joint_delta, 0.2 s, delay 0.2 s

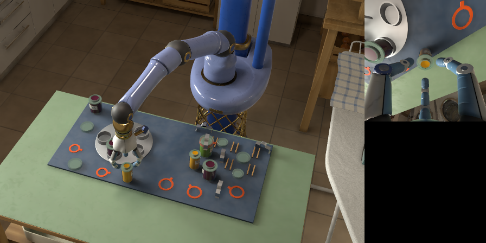R joints 20 61 5 46 -5 74 -42, 660 -196 123, 0 0 -100, 90 44 0, 54, tips 0 -35 147, 30 17 147, -30 17 147. Torso joints 536. Base. Camera 1719 328 1537, -67 -20 -72, -31 95 3

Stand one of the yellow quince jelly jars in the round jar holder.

R502508500503500488498501t500500500i500500500m500501500 B500500500
